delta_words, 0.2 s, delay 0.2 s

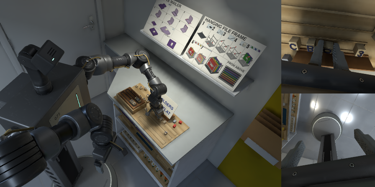R -111 789 372, 0 100 0, -33 0 -94, 110. L 162 1191 887, 18 98 11, -52 0 85, 21. Camera 1223, 2 73 68, 100 -3 0

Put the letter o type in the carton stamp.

R right 0 L left 18 up 39 away 14 tipnear 1 cw 14 tipright 1 close 5
